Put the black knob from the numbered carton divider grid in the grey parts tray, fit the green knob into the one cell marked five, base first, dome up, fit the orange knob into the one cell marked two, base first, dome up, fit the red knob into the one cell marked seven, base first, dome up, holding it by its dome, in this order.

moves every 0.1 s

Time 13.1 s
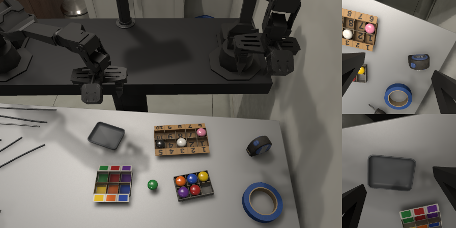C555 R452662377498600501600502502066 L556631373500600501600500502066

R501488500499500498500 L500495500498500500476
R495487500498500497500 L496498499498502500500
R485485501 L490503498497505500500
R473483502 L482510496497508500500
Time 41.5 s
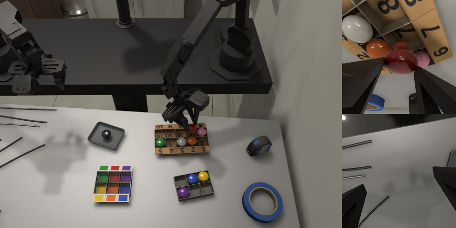C555 R406663384497600502600503504066 L519688367540584463570498571030

hold
L498503501498501501500
L498515502499501501500
L497520503
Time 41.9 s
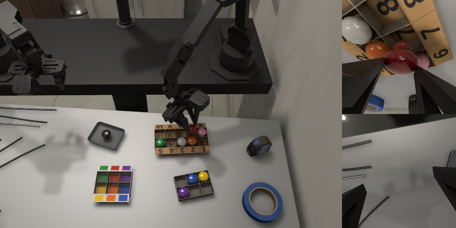C555 R406663384497600502600503504066 L519690367539584462570500571030

L498520501
L498512500
L499507499499501500510
L499501499499501500507
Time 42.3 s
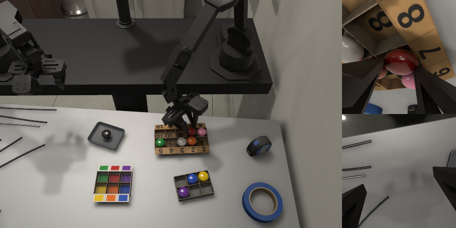C555 R406663384497600502600503504066 L519695368539584462571499571038

L499498499
hold
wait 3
L498481498499500501500
L497465497498500502523
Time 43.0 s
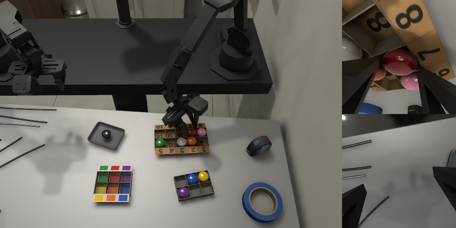C555 R406663384497600502600503504066 L519696368539584462571498570037

L497447496497499502500
L497435496
L500431501
L504434508497498502500
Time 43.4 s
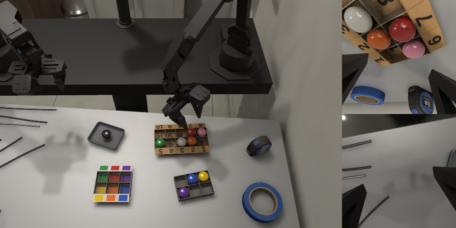C555 R406663384497600502600503504066 L520681368540584462571498571060

L510450518
L515469526498499502500
L514485523
L510492514
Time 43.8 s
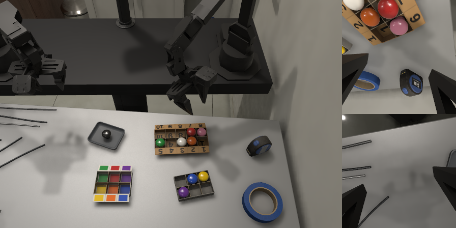C555 R406663384497600502600503504066 L524671375540583462570499572060

hold
hold
hold
hold
